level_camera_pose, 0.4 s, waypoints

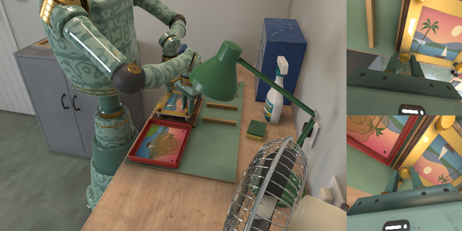R 52 572 903, -1 100 1, -54 -1 84, 32. L -20 570 1103, 0 100 -1, -26 -1 -97, 32. Base. Camera 1534, -1 56 83, 100 1 0
R513643476499600501446499584032 L495642526500600499474499403032 B500500500

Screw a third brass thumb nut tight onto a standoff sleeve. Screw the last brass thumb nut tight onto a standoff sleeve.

R513643476499600501478498597013 L495643526500600499444499417013
